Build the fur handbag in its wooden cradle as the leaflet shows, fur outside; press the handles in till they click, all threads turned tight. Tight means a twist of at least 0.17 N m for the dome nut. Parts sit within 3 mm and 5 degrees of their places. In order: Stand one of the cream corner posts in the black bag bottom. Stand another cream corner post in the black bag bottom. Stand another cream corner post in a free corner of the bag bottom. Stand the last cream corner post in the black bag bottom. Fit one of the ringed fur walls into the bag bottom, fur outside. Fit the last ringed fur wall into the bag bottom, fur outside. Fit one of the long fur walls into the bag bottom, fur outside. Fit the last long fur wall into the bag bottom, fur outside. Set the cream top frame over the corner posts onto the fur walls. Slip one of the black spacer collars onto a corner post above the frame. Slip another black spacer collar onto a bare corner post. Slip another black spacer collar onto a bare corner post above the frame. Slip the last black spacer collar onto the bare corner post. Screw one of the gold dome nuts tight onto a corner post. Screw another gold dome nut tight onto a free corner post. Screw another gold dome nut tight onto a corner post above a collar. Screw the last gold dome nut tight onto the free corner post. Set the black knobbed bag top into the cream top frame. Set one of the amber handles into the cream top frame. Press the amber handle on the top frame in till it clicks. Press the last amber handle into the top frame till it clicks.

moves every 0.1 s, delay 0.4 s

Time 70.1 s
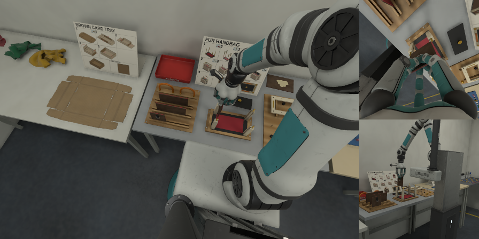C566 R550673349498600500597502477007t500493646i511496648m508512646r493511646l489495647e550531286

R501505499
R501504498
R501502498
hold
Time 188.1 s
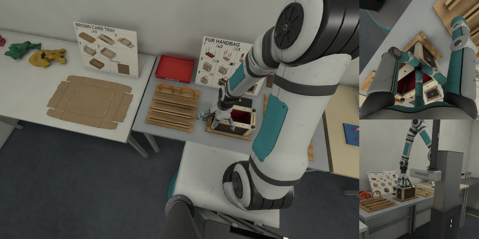C566 R547699337500600500536500593013t500486632i594469643m508511632r491513633l406469643e548540304

R501502499
R501505499
R501506499
R502506499
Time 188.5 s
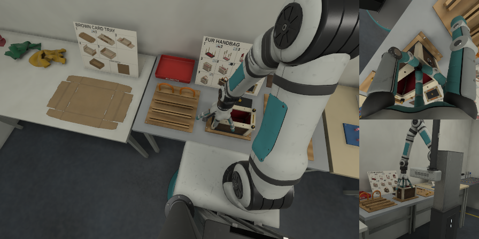C566 R547699337500600500536500593013t500486632i594469643m508511632r491513632l406469643e548540304

hold
Rt500503498m500499500r501497498
R500499499t500501499r500499499
Rt500499500m500501500r500501500
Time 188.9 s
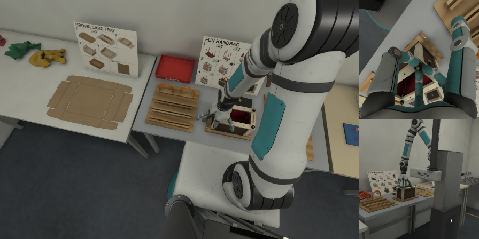C566 R547701337500600500536500593013t500486632i594469643m508511632r491513632l406469643e548541306

Rm500501500
Rt500499500m501501500r499501500
Rt500499500m501501500
Rt500497500m502503500r498502500
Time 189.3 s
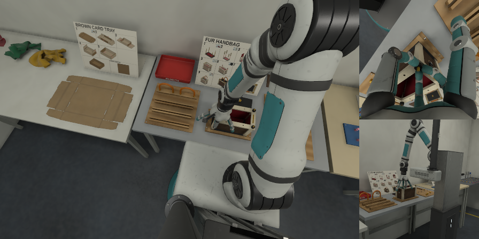C566 R548702337500600500536500593014t500485632i594469643m508512633r491513632l406469643e548542307

Rt500494500i506498496m504506500r497504500l494498496
Ri512496492m504505500l488496492
Ri513496491l487496491
Ri512496491l488496491
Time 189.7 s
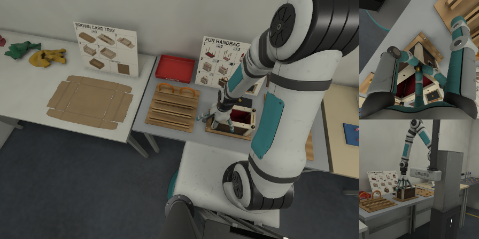C566 R548702337500600500536500593017t500484633i594469643m508513633r490514633l406469643e548542307

Ri509497493l491497493
hold
Ri503499497l497499497
hold
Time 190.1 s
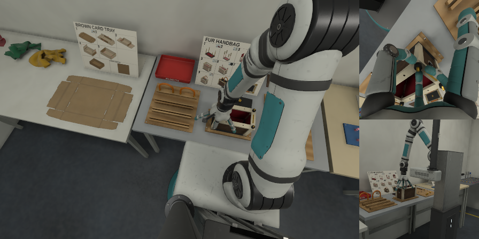C566 R548702337500600500536500593028t500478633i605466636m512518633r487518633l395466636e548542307

Ri502500498l499500499
Ri503499497
hold
R501494499
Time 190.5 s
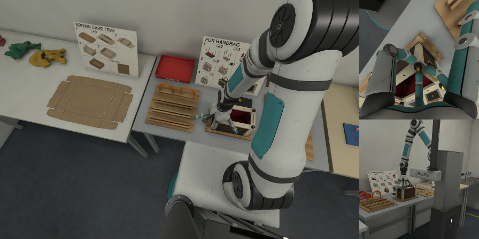C566 R548702337500600500536500593028t500478633i611464631m513518633r487518633l388464630e548542307

R501488499
R501479498
R501474498
R501477498
R501485499
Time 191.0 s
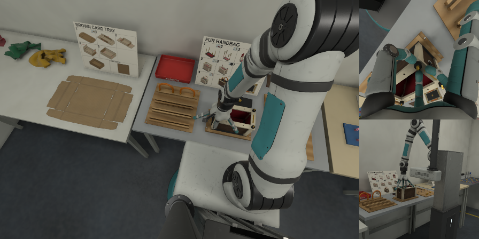C566 R548701337500600500536500593028t500478633i611464631m513518633r487518633l387463629e548542306

R500492499
hold
hold
hold
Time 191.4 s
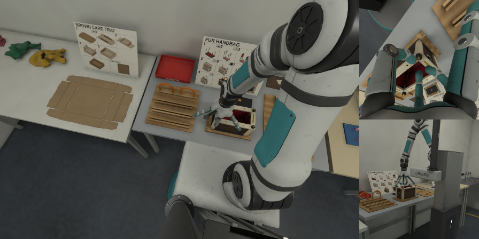C566 R548691337500600500536500593028t500478633i611464631m513518633r487518633l387463629e549536297

Rt500497502i501500498m502502502r499502502l501500501
Rt500483511i495502504m510514511r490513511l508502506
Rt500461517i485505511m525534518r476534518l517506513
Rt500448513i479507513m532543513r468543513l523508515
Rt500451503i482506509m529539503r472539503l520507512
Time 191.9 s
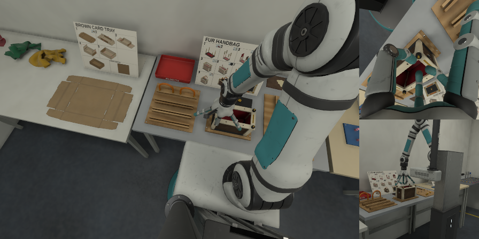C566 R548690337500600500536500593028t500478633i611464631m513518633r487518633l387463629e549535295

Rt500468496m519526496r481526496
Rt500485497i497501500
hold
Rt500499500
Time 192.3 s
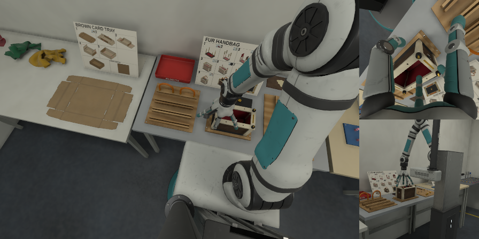C566 R548690337500600500536500593117t500433650i591470646m539554651r461554651l405469642e549535295

R502499499t500507500i499500500m499498500r501498500l503501500
R503497499500499500500t500510500i495502500m496495500r504495500l506502500
R504494499500498500500t500511500i492503500m495493500r505493500l508502500
R509491498500496500500t500509500i490503500m494492500r506492500l509503500
R516490496500494500500t500506500i491503499m494492500r506492500l510503500
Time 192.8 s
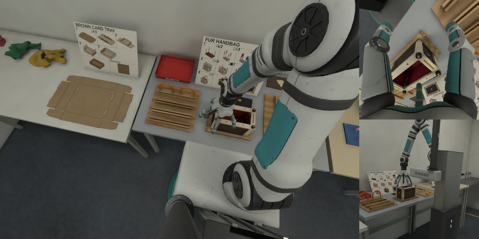C566 R548690337500600500536500593158t500410647i585472647m553572646r448572647l414472647e549535295

R524491495501491500500t500505500i491503500m494491500r506491500l510503500
R530494494500488500500t500504500i491503500m493491500r507491500l510503500
R535495493500486500500t500505500i490503500m493491500r507491500l510503500
R539497492500485499500t500506500i490503500m493491500r507491500l510503500
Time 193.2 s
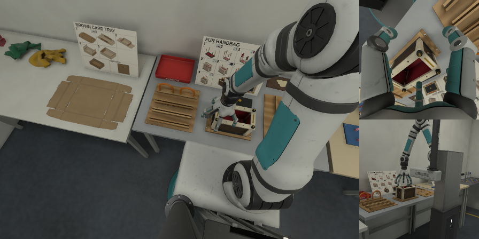C566 R550688337500600500533500594142t500423647i577475647m547565647r453565647l423475647e550534293

R541499490500485499500t500507500i490503500m493491500r507491500l510503500
R541500490500485500500t500507500i490503500m493490500r507491500l511504500
R540501489500484500500t500508500i490503500m493490500r507490500l511504500
R540502488500484499500t500508500i489503500m493490500r507490500l511504500
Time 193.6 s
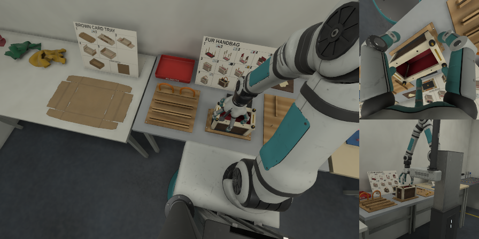C566 R562685335500600500516500599121t500429647i566479647m539554647r461554647l435479647e555532289

R540503488500485499500t500509500i489504500m493490500r507490500l511503500
R539504487500485499500t500508500i489504500m493490500r507490500l511503500
R539505486500485499500t500509500i489504500m493490500r507490500l511504500
R539506485500485499500t500510500i488504500m493491500r507490500l511504500
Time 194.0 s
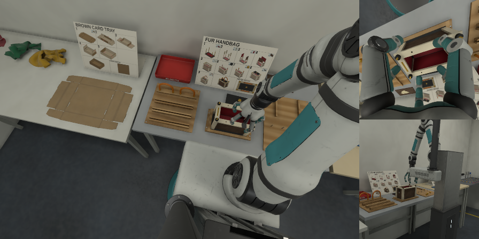C566 R579685331499600501493499600097t500438647i554482647m531543647r469543647l447483647e562532287

R538507485500485499500t500511500i488504500m493491500r507490500l511504500
R537509484500484499500t500511499i488504499m494491499r505494499l512504499
R537510484500484499500t500511499i494502499m497495499r504495499l506502499
R536512484500485499500t500511500i494502500m497496500r503496500l506502500
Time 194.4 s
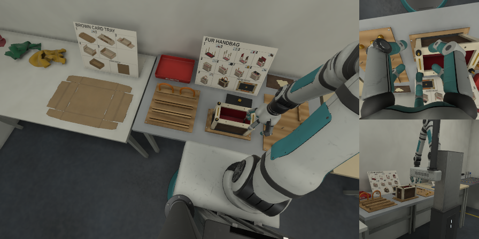C566 R596687325499600501470499595071t500448647i541487647m523532647r477532647l460487647e571534286

R535514483500485499500t500512500i495501500l504501500
R533516483499484499500t500501499i497501499m499498499r501498499l502501499
R530520484499485500500t500509496i485505493m492488493r508488493l515505493
R527523486500487500500t500502500i499500500m500499500r499500500l501500500
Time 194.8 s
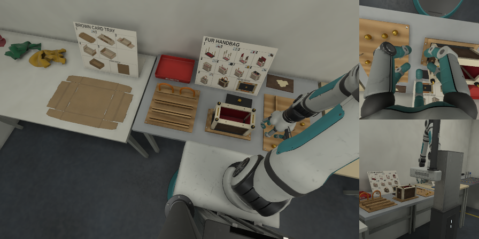C566 R612691318499600501448499586047t500462647i528491647m516522646r484523646l472491647e581537286

R521526488500490499500m501502501r498502501
R514528491500493499500t500501502i506498503m504506503r496506503
R508527495500496499500t500506498i492503497m495494497r505494497l508503497
R503525497t500514493i479507489m488483489r513483489l521507489
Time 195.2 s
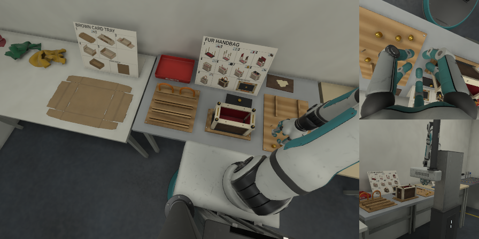C566 R627699311499600500430499571033t500470645i522493645m513518645r487518645l478493645e593543286

R500521499t500501500i499501500m499499500r501499500l501501500
R498517500t500496503i509497504m506508504r495507504l491497504
R499512500m508511506
R499507499
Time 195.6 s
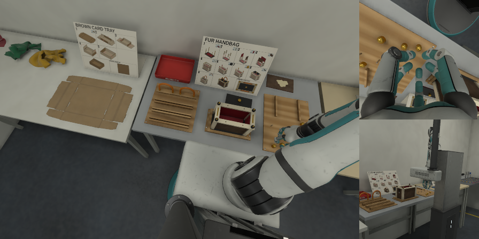C566 R634711307499600500422499563031t500475646i522493646m513518645r486519646l478493646e604553288

hold
hold
R499499499
hold
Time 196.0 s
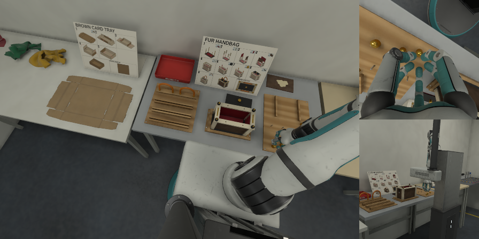C566 R634719307500600500422499562029t500476646i521493646m513518646r487518646l479493646e608559291

hold
R498499499
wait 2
R499500499
R500505499
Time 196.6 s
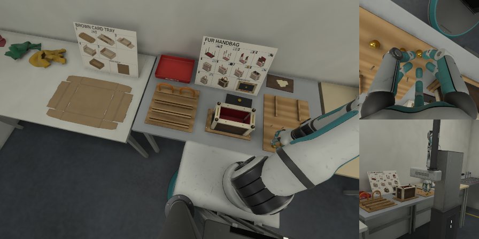C566 R634720307500600500422500563033t500475647i523492647m515520646r486520646l477492647e609560291

R500511499
R499517499
R499520499
R500517499
R500511499
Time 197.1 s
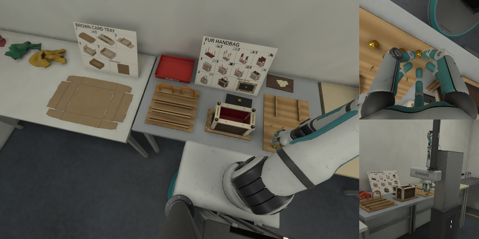C566 R633721307500600500422500563033t500475647i523492647m515520646r486520646l477492647e609560292

R499505499
hold
hold
Rt500502500i498501500m499499500r501499500l502501500
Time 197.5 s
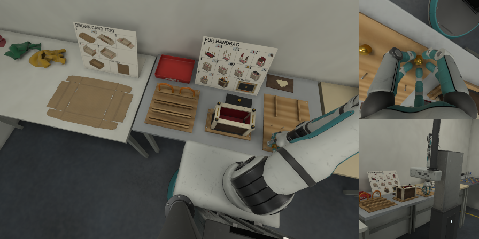C566 R633729307500600500422499563033t500475647i523492647m515520646r486520646l477492647e613567294

Rt500506500i495502500m497496500r503496500l505502500
hold
Rt500506500i494502500m497496500r503496500l505502500
Rt500506500i494502500m497496500r503496500l505501500
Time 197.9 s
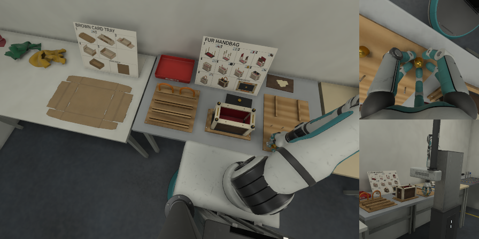C566 R633730307500600500422500563033t500475647i523492647m515520646r486520646l477492647e614568295

Rt500506500i494502500m497496500r503496500l505501500
Rt500501500i494502500m497496500r500499500l506502500
Rt500500499i499500499m497496500l501500499
Rt500509495i489503493m494492495r507490494l511503494
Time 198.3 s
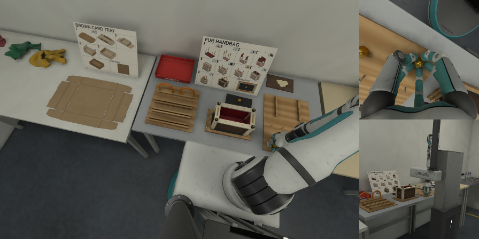C566 R633730307500600500422500563022t500482647i518494647m512516647r489516647l482494647e614568295

Rt500517491i479506486m489484488r513482487l521506486
Rt500522487i473509480m485479481r518476481l528509480
Ri474509482l527508481
hold
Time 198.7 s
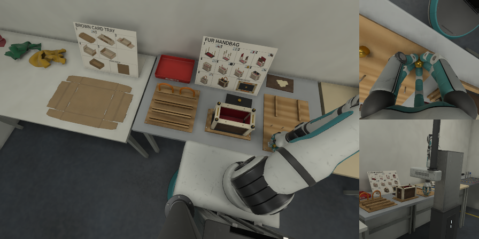C566 R633730307500600500422500563019t500483647i516495648m510513648r489515647l483495648e614568295

hold
R500494499t500519488l527506481
R499488499500499500500
R495481501500495500500
